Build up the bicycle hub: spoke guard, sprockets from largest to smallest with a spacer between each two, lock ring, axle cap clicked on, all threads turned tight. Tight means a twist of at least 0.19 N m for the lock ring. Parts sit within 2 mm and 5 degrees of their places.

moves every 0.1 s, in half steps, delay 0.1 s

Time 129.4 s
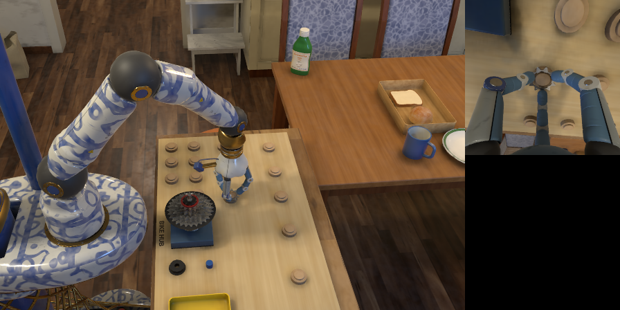C541 R505735487500600500525500597031t500477645i522512646m479512645e457618448

R473410469
R463406455
R454412447
R448420440500498502500
R444426435
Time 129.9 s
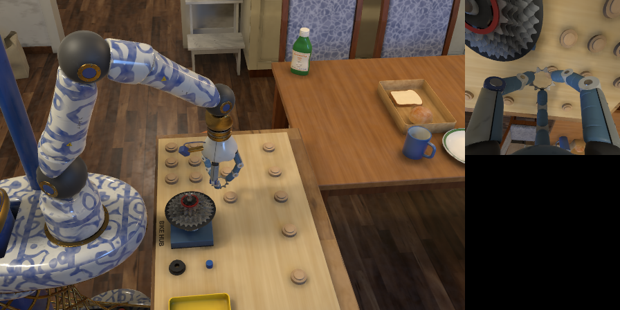C541 R496711477501600500525500597031t500477645i522512646m479512645e436606446

R439434430
R438450428
R444484435
R456516448
R475534469500500502500
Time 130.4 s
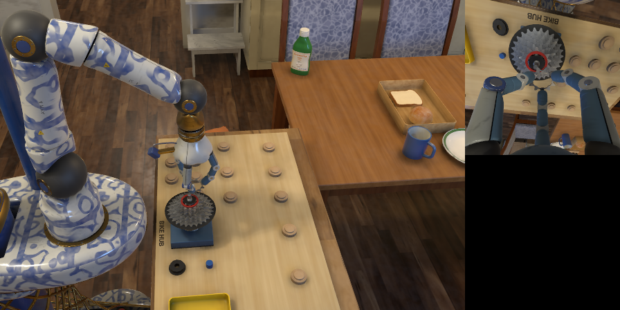C541 R481700459500600500524500597031t500477645i522512646m479512645e409601455

R490536488
R498524498500500500500
hold
hold
hold
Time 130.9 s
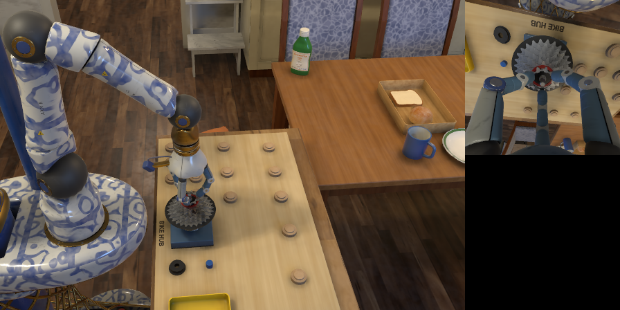C541 R479706456500600500524500597031t500477645i522512646m479512645e410601455

R500504500
R500510502500502500500
R500512502
R502510500
hold
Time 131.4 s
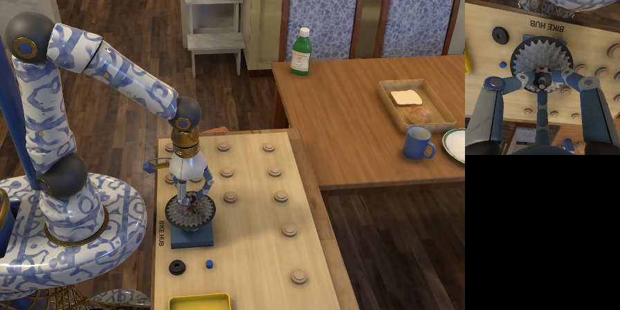C541 R479708457500600500525500597031t500477645i522512646m479512645e411601454

R500502500
R500502500
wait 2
R500500500
hold
Rt500504498i492496497m507496497
Rt500497501i499500500m500501500
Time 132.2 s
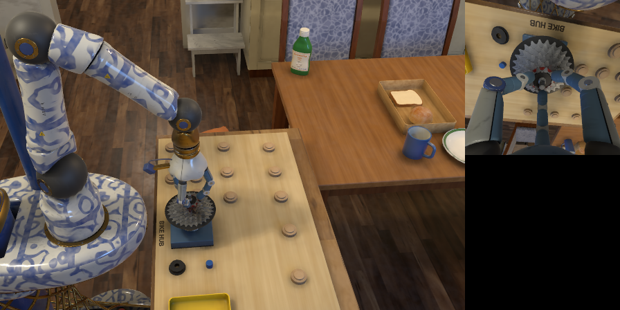C541 R479709457500600500525500597031t500477645i522512646m479512645e411601454

Rt500493501i504503501m495503501
Rt500492501i505504501m494504501
Rt500492501
Rt500496501
Rt500499500
R500498500t500497500i503502500m497502500
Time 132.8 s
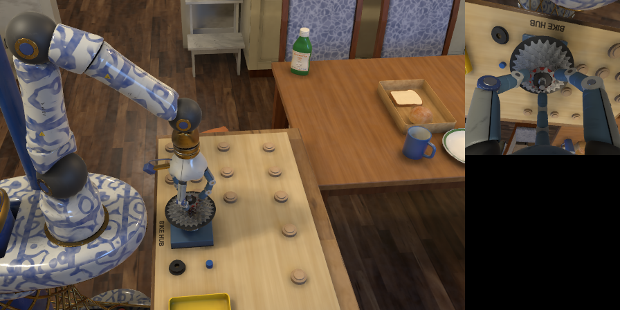C541 R479709457500600500525500597044t500469646i526515646m474515646e411601453

R500490500
R500484500
R500476500
R500474500
R500482500
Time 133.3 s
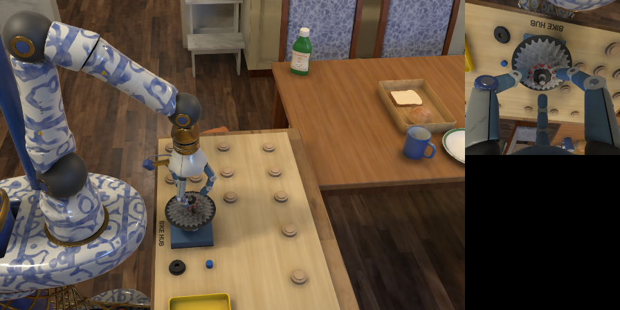C541 R479705457500600500525500597052t500466646i529517646m471517646e409601455

hold
hold
hold
R495496483500498500500t500502500i498499500m502499500
R490494464500494500500
R483504438500490500500t500505499i493496498m507496498
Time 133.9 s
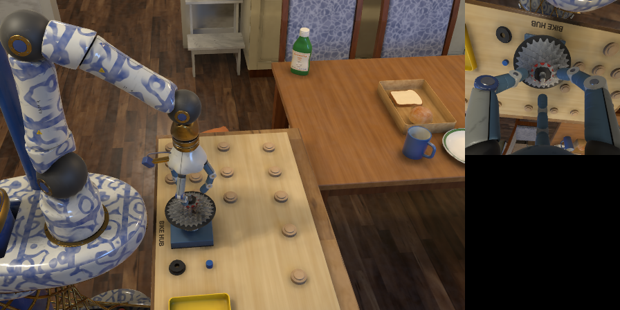C541 R479703455500600500524500597051t500466646i529517646m471517646e407601456

R479520421500490500500t500503500i498499500m502498500
R478540415500488500500t500504499i496497499m504497499
R478556419498488500500t500500501i501500501m499500501
R480570431498488502500t500502500i497498500m503499500
R483580446498488502500t500499501i502501501m498501501
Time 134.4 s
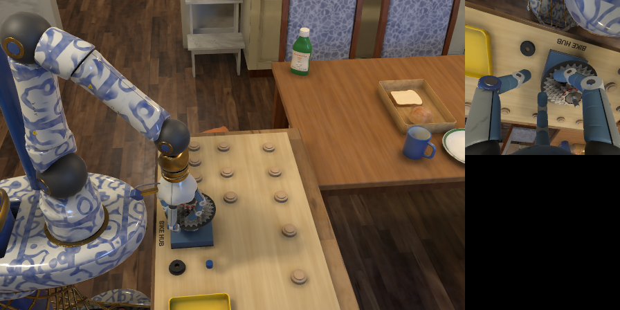C541 R474710436500600501515499599040t500471646i524514646m476514646e409601453

R490582464498488500500
R494576479498488500500
R496560489498490500500
R499542496498492500500
R500520500
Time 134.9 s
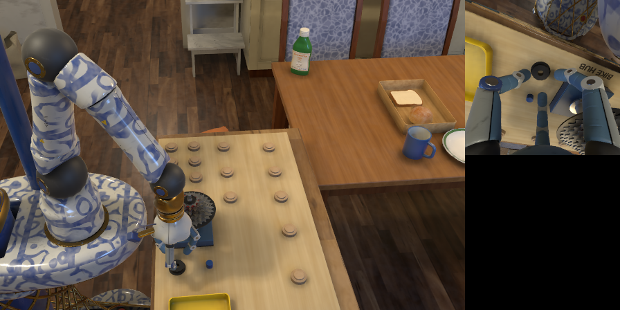C541 R472730427499600501504499600043t500470647i526515647m474515646e423603440

hold
hold
hold
R504508499500506500500
R507516497500512500500e518506479
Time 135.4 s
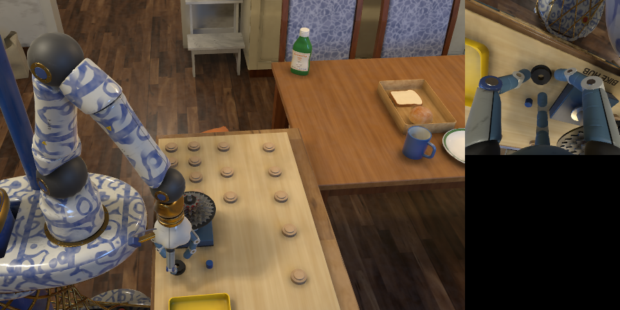C541 R472733427500600500503500600043t500470647i526515647m474515646e425604439

R507522497500514500500
R502522498500512500500
R500518500500508500500
R500512500
R500506500
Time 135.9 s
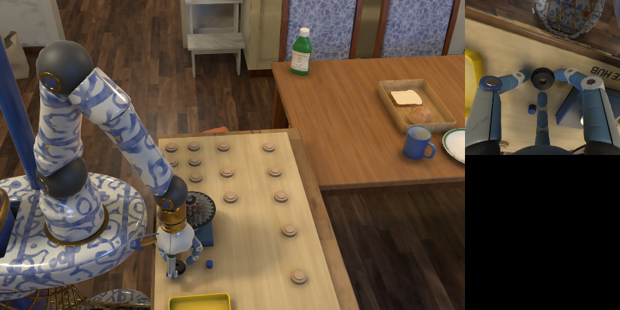C541 R473738427500600500513500599043t500470647i526515647m474515646e431606434

hold
hold
Rt500505500i496498500m504498500
hold
Rt500506500i495498500m504498500
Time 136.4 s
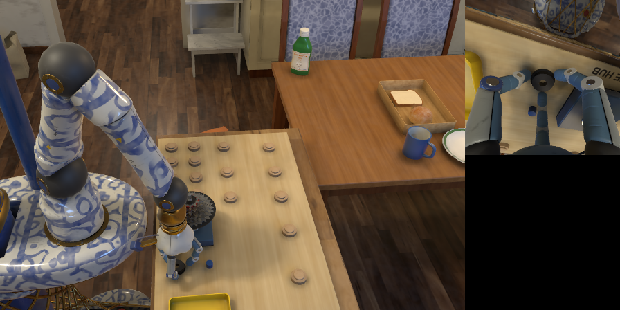C541 R473738427500600500513500599040t500473647i525514647m475514646e431606434

Rt500506500i495497500m504498500
Rt500506500m504498500
Rt500501500i500499500m504498500
Rt500506497i492495496m507496497
Rt500512494i484491492m514492493
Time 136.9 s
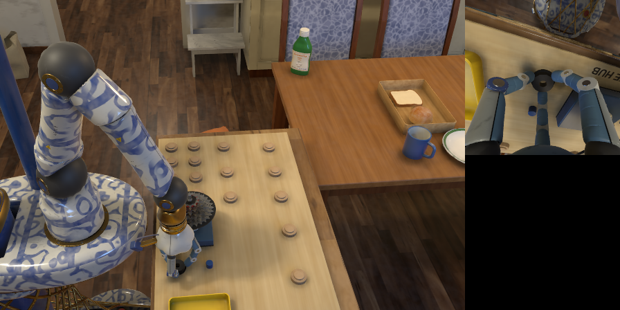C541 R473738427500600500513500599032t500477647i522513647m479512647e431606434

Rt500518491i478488488m520488488
Rt500517492i480488489m519489489
hold
Rm518489490
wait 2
R499484496500474500500
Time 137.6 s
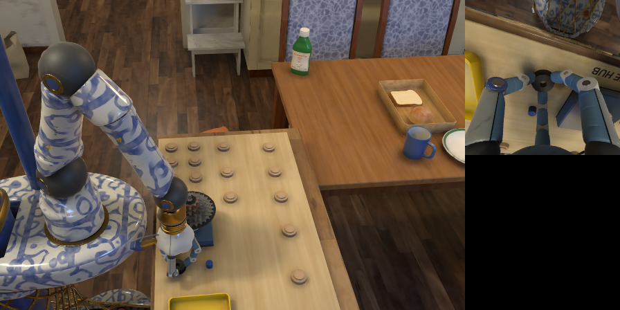C541 R473738427500600500513500599028t500479646i520512646m480511646e431606434

R499464494500446500500
R499440494500426498500
R500420500500414498500
R505412519500404500500
R511412543500398502500
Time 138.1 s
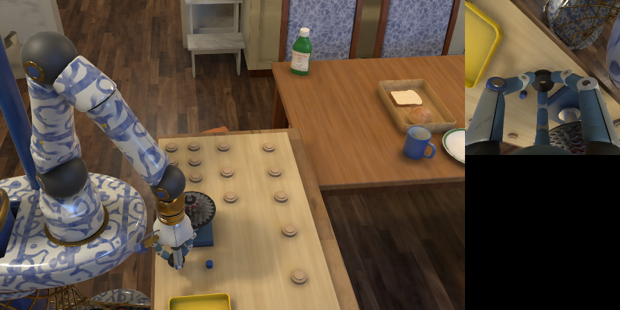C541 R473727426501600500464500593029t500479646i520512646m480511646e421602440

R516420558502402502500
R515428566502410500500
R514444561502430500500
R514456557502452500500
R515464551502464500500
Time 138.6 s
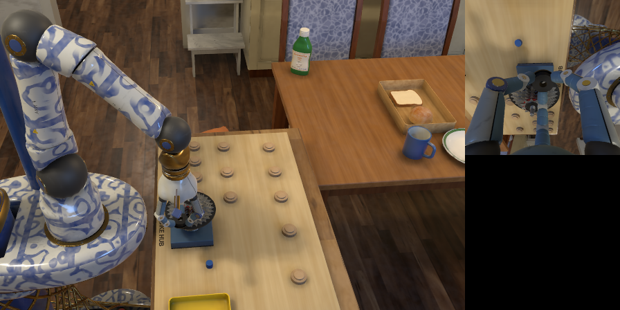C541 R476707440500600499407500538029t500479646i520512646m480511646e408601456

R514468557502476500500e488500476
R515474564
R511492551
R507510532
R502514513
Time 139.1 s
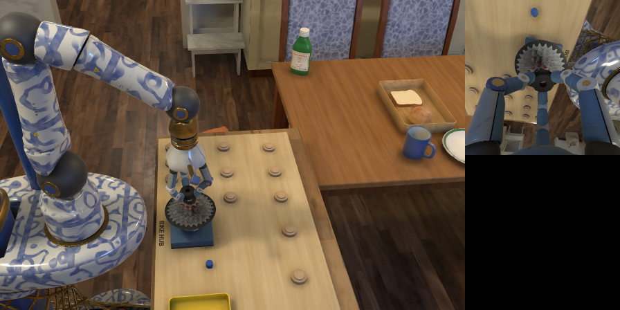C541 R479700454500600500402500521029t500479646i520512646m480511646e406601453

R501506504
hold
R500500500
hold
R500502500
R500506500
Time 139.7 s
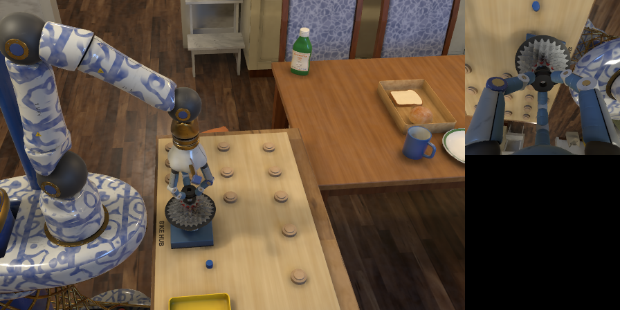C541 R479702456500600500402500521029t500479646i520512646m480511646e407601452

R500508500
R500510500
R500510500
R500510500
R500510500
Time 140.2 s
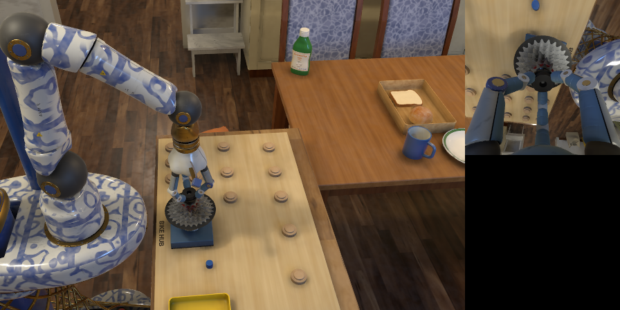C541 R479704456500600500402500521029t500479646i520512646m480511646e409601452

R500512500
R500512500
R500510500
R500506500
hold
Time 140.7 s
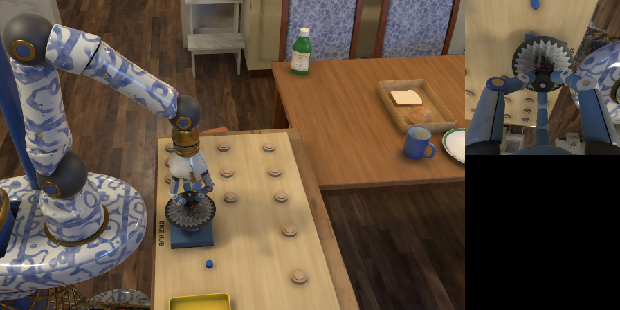C541 R479707456500600500402500521029t500479646i520512646m480511646e410601452

hold
R500502500500550500500t500519491i477487487m523486487
R500502500500598500500t500525486i470483480m530482479
R500502500500620500500t500526485i468482478m531482478
R500502500500624498500
R500502500500624498500
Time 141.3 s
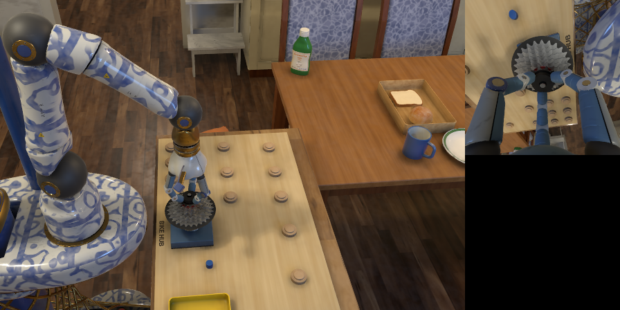C541 R479707456499600500428500569028t500479646i520512646m480511646e411601452

R502502500500624500500
R502502500500624500500
R502502500498624498500
R502502500498624498500
R502502500500624500500
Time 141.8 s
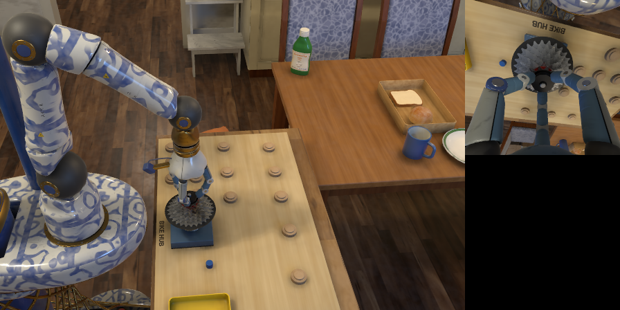C541 R479707456500600500530500595028t500479646i520511646m480511645e410601452

R502502498500624500500
R502502498498622500500
R502502500498624500500
R502502498498624500500
R502502498498624500500
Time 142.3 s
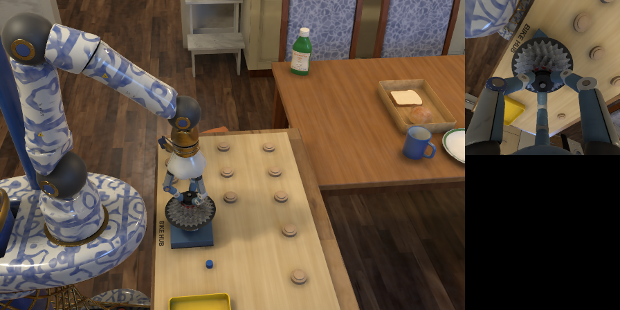C541 R479707456500600501599500515028t500479646i520511646m480511645e410601452

R502500498500624502500
R502500498500622502500
R502500498500624502500
R502500498498624500500
R502500498500624502500
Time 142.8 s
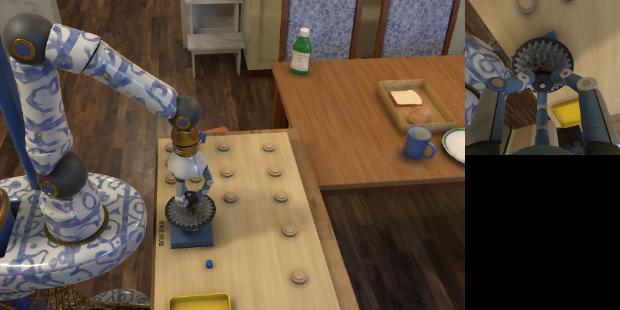C541 R479707457500600500558500418028t500479646i519511646m480511645e410601452

R500500498500622502500
R500500498500622502500
R500500498500622500500
R500500498502622500500
R500500498502622500500
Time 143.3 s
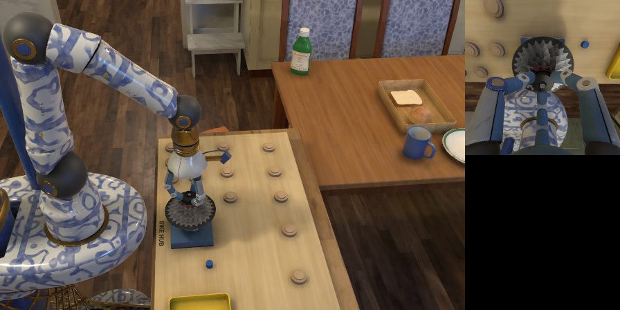C541 R479707456500600499452500412028t500479646i519511646m480511645e410601453

R500500500500614502500t500521490i475486486m525487486
R500500500500572500500t500507497i491495496m509495496
R500500500502528500500t500499500i501500500m499500500
Rt500498500i501501500m499500500
Rt500498500i501501500m498500500
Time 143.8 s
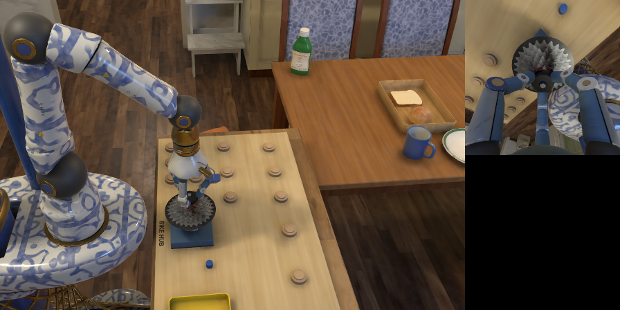C541 R479707456500600500404500470030t500477646i520511646m479512646e410601453

Rt500498500i501501500m498500500
Rt500498500i502502500m498501500
hold
Rt500498500i501501500m500501500
Rt500498500i501500500m500501500
R500500500500492500500t500498500
R500500500500452500500m499501500
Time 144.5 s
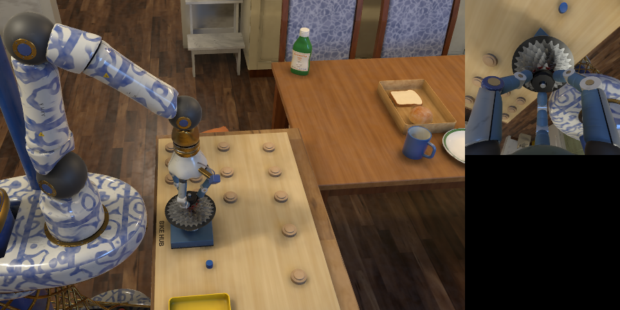C541 R479707456500600500404500470038t500473646i523514646m476513646e411601453

R500500500500406500500
R500500500500384500500
R500500500500380500500
R500500498500378498500i501501500
R500500500500378498500
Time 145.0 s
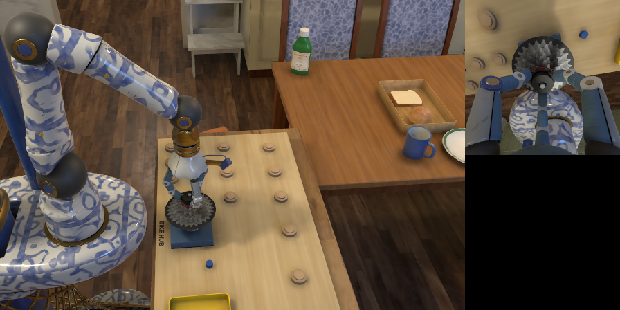C541 R479707456500600500443500418040t500472646i524514646m476514646e411601452

R500498500500378500500
R500498500500378500500
R500500500500378500500
R500500500500378500500
R500500500500378500500
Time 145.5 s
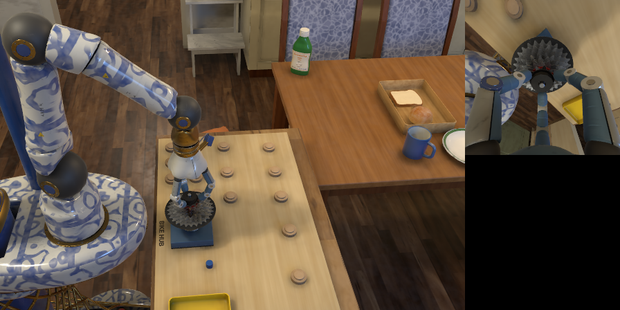C541 R479707456500600500548500412040t500472646i525514646m475514646e410601452

R500500500500380500500
R500500500500378500500
R500500500500378500500
R500500500500378500500
R500500500500378500500
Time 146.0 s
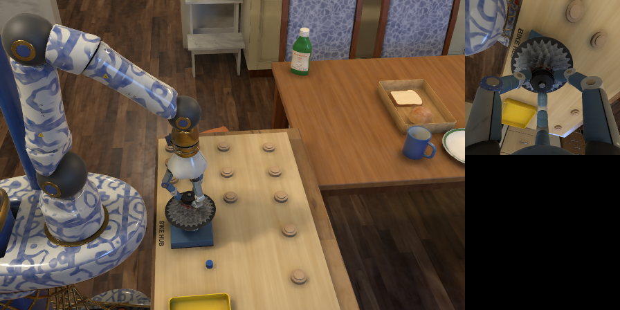C541 R479707456500600500599500515040t500472646i525515646m475514646e410601452

R500500500500378500500
R500498500500380500500
R500498500500378500500
R500500500498378500500
R500500500498378500500
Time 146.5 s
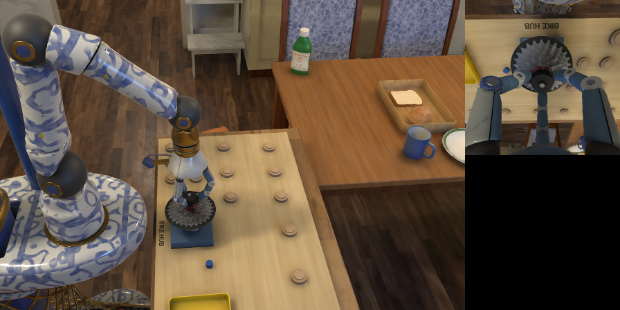C541 R479707456500600500530500595040t500472646i525515646m475514646e411601451

R500500500500378500500
R500500498500378500500
R500500500500378500500
R500500500500378500500
R500500500500388500500t500502500i499499500m502499500
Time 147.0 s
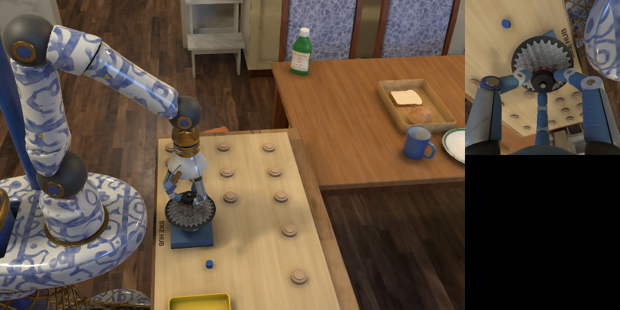C541 R479707456500600500428500570040t500472646i525515646m475514646e411601451

R500500500500428500500t500505500i497498500m503498500
hold
Rt500505500i497498500m503498500
Rt500499500i497498500m503498500
R500500500500500500500i497498501m504498501
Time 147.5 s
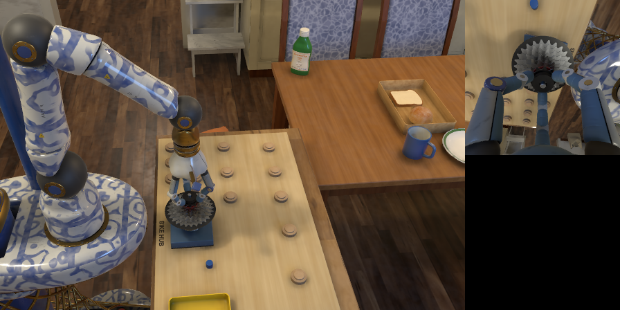C541 R479707456500600500403500523033t500476647i522513646m478512646e411601451

Rt500506498i495497498m506497498
Rt500509497i493496497m507496497
Rt500509497i491495495m509495495
Rt500508497i490494495m510494495
Rt500509497i489494495m511494495
Rt500510497i488493495m512493495
Rt500510496i487493494m513493494
R500500500502508500500t500511496i486492494m514492493
R498500500500548500500t500512495i485492493m515491492
R498500500500594500500i483491492m516490492
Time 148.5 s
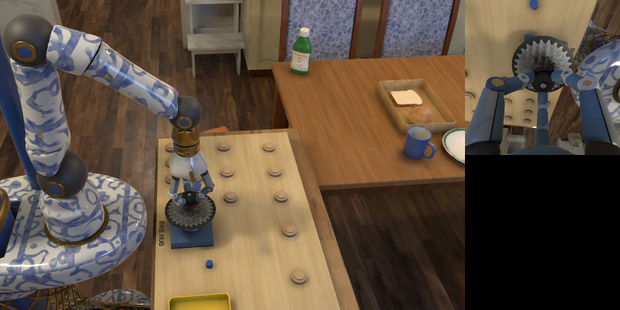C541 R479707456500600500403500524030t500478646i521512646m480512646e411601451

R500500500500616500500t500513494i482491491m517490491
R500500500500622500500t500514494i481491491m518490491
R500500500500622500500t500515493i480490490m519489490
R500500500502622500500
R500500502502622500500t500517492i478490488m520488488
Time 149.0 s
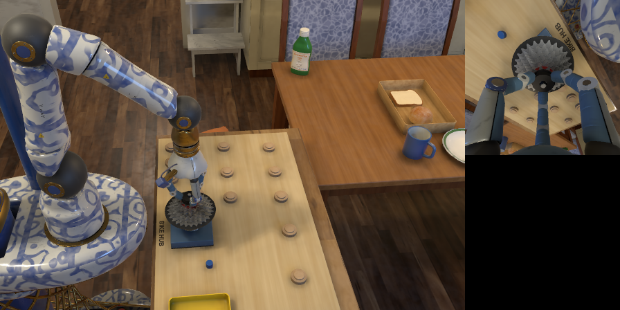C541 R479707456500600499457501590029t500478646i521511646m481512646e410601451

R500500502500622500500t500518492i477489488m521487488
R500500502500620500500t500518491i477489487m522487487
R502500502500620500500t500519491i476488487m523486486
R502500500500622500500t500520490i475488486m525486485
R502500500500622500500
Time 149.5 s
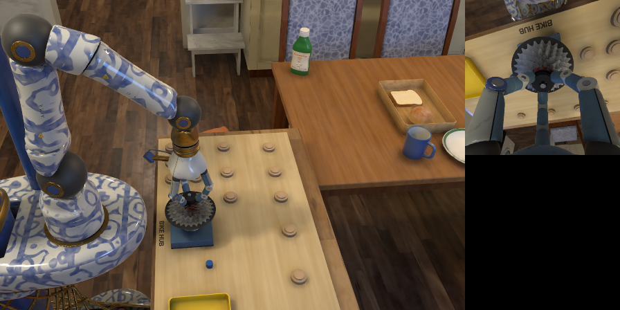C541 R479707456500600500569500572028t500479646i520511646m481511646e410601451

R502500500500622500500t500522489i474487484m526485484
R502500500500622500500i473486484m527485483
R502500500500622498500t500523488i472486483
R502500500500622498500t500524487i471485481m528484481
R504500499500622500500
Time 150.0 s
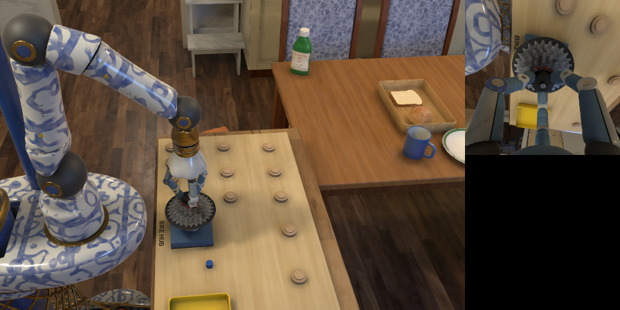C541 R479707456500600500595500470028t500479646i519512646m481511646e410601451

R504500499500622500500t500525486i469484479m530483479
R502500498500622500500
R502500498500622500500t500526485i468484478m531483478
R502500498500622500500
R502500498500622498500
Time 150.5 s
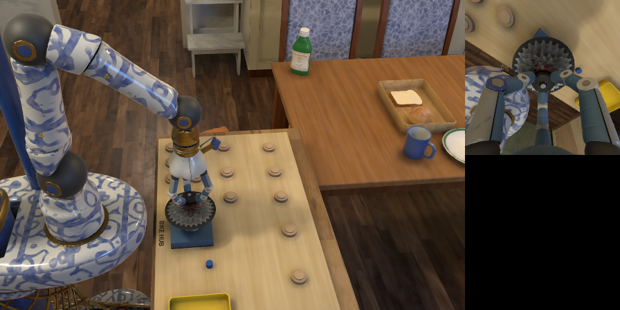C541 R479707457499600500516500401027t500479646i519512646m481511646e411601452

R500500498500622498500
R500500498500622500500
R500500498500622500500
R500500498500614500500t500520490i475487485m525486485
R498500498500572500500t500507497i491495496m509495496
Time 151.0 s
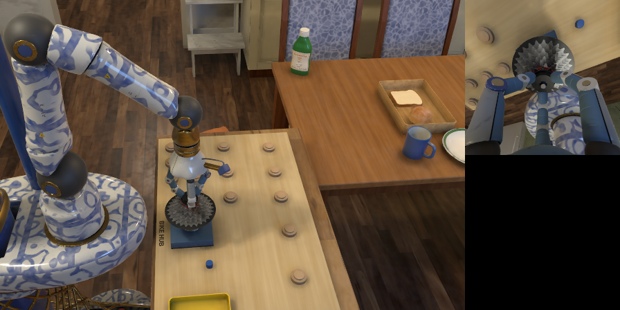C541 R479708457500600500419500442027t500479645i519512646m481512646e411601452

R498500498500528500500t500499500i501500500m499500500
Rt500499500i501501500m499501500
Rt500499500i501501500m499501500
Rt500499500i501501500m499501500
Rt500498500i502502500m498501500
hold
Rt500499499i501501500
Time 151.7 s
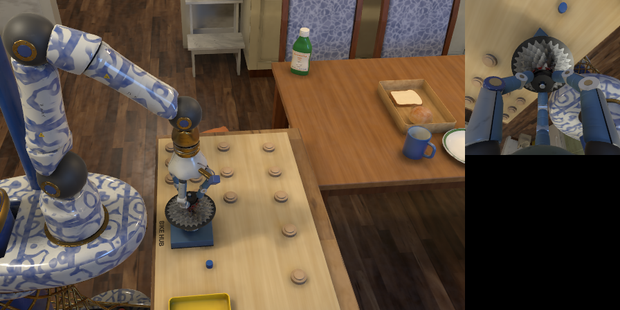C541 R479708456500600500404500471035t500475646i522514646m478514646e411601452

Rt500499499
R500500500500492500500
R502500500500450500500t500499501
R502500500500406498500t500498501i501500500m499500500
R500500500500384498500
R498498500500380500500
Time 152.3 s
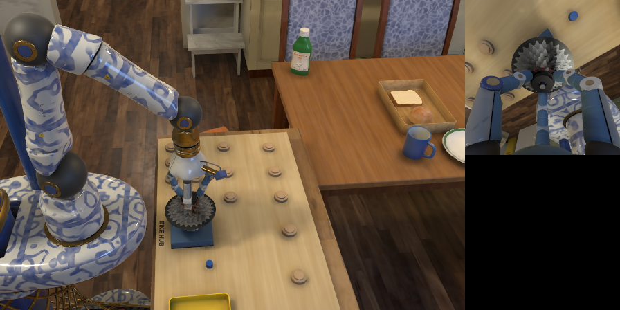C541 R479708456500600500420500440038t500473646i523514646m476514646e411601452

R500498500500378500500
R502500500500378500500
R500500500500378500500
R500500500500380500500
R500500500500380500500
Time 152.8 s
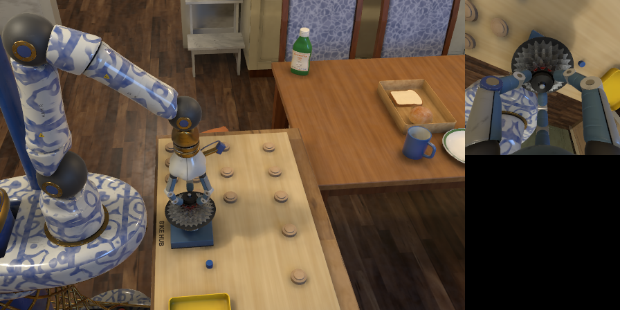C541 R479708456500600500518500402039t500472646i524514646m476514646e411601451

R500500500500378500500
R500500500500378500500i501500500
R500500500500378500500
R500500500500378500500
R500498500500380500500
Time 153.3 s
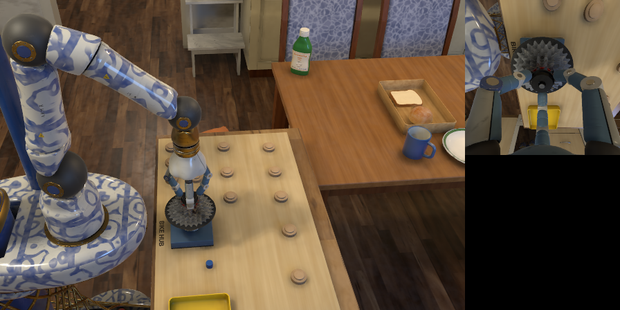C541 R479708456500600500596500472040t500472646i524514646m476514646e411601451

R500498500500380500500
R500500498500378500500
R500500500500378500500
R500500500500378500500
R500500500500378500500
